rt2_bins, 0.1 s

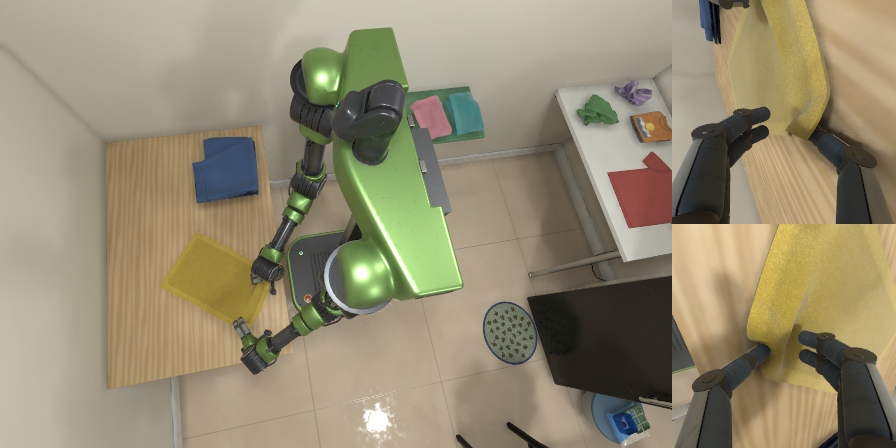R 344 71 38, 46 1 -89, 89 3 46, 31, tips 0 -24 146, 12 24 146, -12 24 147. L 441 236 38, 35 -74 -57, -25 52 -82, 31, tips 0 25 145, 12 -23 146, -12 -24 146. Base. Camera 205 300 1524, -13 -27 -95, -98 18 9

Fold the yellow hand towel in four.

0 124 128 129 128 128 128 191 128 128 128 128 128 128 128 128 128 126 132 129 128 128 128 193 128 128 128 128 128 128 128 128 128 128 128 128
